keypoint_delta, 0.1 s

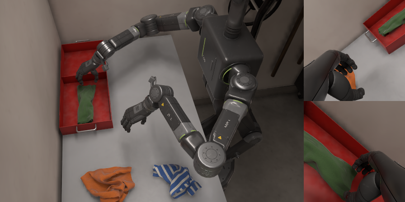R -332 1155 1039, -6 100 -2, -97 -7 -24, 56, tips 15 12 124, 21 83 125, 4 83 125, -13 83 121, -26 82 111. L -68 1041 698, 0 100 0, 99 0 16, 47, tips 15 -16 124, 21 -78 125, 4 -78 125, -13 -78 122, -28 -80 110. Base. Camera 1234, 0 79 62, 100 0 0

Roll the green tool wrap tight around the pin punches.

R502525510498500499498499498t500499501i500500500m500500500r500500500l499504499 L500500500495500499504500501t500500500m500500500r500500500l500500500 B500500500
